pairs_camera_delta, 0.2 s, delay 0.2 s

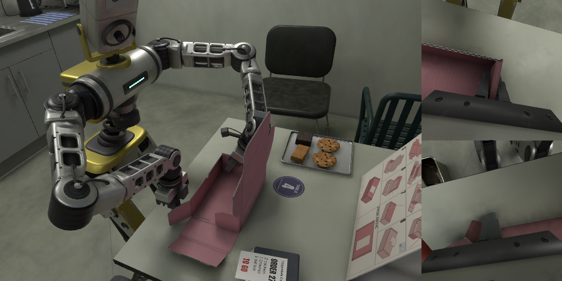R -106 216 1001, 6 82 58, 42 -54 72, 0. L 69 93 1155, -39 63 68, 43 -52 73, 13. Base. Camera 1521, -6 -82 -58

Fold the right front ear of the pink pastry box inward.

R: position x=+44 y=+36 z=-46 rotation rx=+2.5 ry=+0.6 rz=-0.9 | L: position x=+0 y=+10 z=+16 rotation rx=+3.4 ry=-3.0 rz=+3.9 grip=-1 | base forward=+0 left=+0 turn_left=+0.0
